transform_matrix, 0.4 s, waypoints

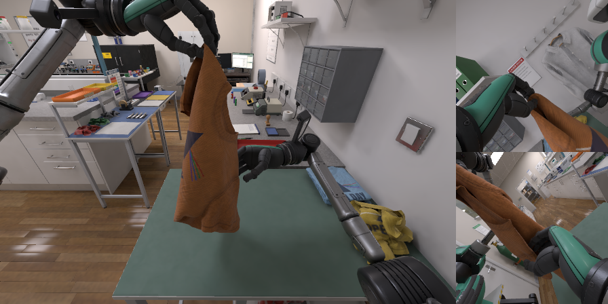R 435 -25 1187, -84 54 -10, 54 84 -1, 28, tips 15 25 124, 21 68 126, 4 68 125, -12 69 122, -28 71 109. L 450 38 1430, -6 -72 -70, 22 67 -71, 0, tips 17 -46 121, 20 -60 126, 5 -57 125, -12 -53 121, -28 -55 109. Base. Head 0 30. Camera 102 0 1448, 85 0 -52, 0 -100 0
right matrix: -0.079 0.539 -0.839 0.435 0.062 0.842 0.536 -0.025 0.995 -0.010 -0.100 1.187; gripper: 0.028; thumb: 0.015 0.025 0.124; index: 0.021 0.068 0.126; middle: 0.004 0.068 0.125; ring: -0.012 0.069 0.122; little: -0.028 0.071 0.109
left matrix: -0.974 0.221 -0.056 0.450 0.194 0.671 -0.716 0.038 -0.121 -0.708 -0.696 1.430; gripper: 0.000; thumb: 0.017 -0.046 0.121; index: 0.020 -0.060 0.126; middle: 0.005 -0.057 0.125; ring: -0.012 -0.053 0.121; little: -0.028 -0.055 0.109
base: 0.000 0.000 0.000
head: 0.000 0.525

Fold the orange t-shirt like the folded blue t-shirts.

right matrix: -0.083 0.474 -0.877 0.422 0.057 0.880 0.471 -0.024 0.995 -0.010 -0.100 1.185; thumb: 0.015 0.026 0.125; index: 0.021 0.069 0.125; middle: 0.004 0.069 0.125
left matrix: -0.974 0.222 -0.056 0.450 0.194 0.671 -0.716 0.038 -0.121 -0.708 -0.696 1.430; thumb: 0.018 -0.061 0.114; index: 0.021 -0.045 0.120; middle: 0.005 -0.052 0.122
